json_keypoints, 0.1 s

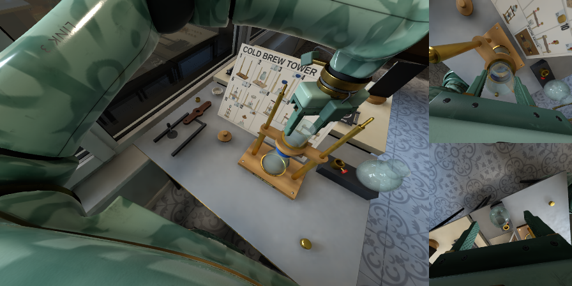R 477 -432 277, -1 -1 -100, -90 44 1, 98. L 481 -89 229, -1 -1 -100, 42 -91 0, 55. Base. Head 22 57. Camera 189 27 511, 51 21 -84, 38 -92 0
{"right": {"points": [478.8, -431.2, 397.2, 529.8, -457.8, 276.6, 424.4, -405.9, 277.8]}, "left": {"points": [482.3, -88.7, 348.6, 497.0, -123.5, 228.6, 465.3, -55.2, 228.6]}, "base": [0.0, 0.0, 0.000], "head": [0.392, 0.988]}

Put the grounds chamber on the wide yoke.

{"right": {"points": [478.7, -431.0, 397.3, 529.7, -457.6, 276.7, 424.2, -405.7, 278.0]}, "left": {"points": [482.5, -88.0, 343.0, 495.1, -118.3, 223.0, 467.6, -58.9, 223.0]}}
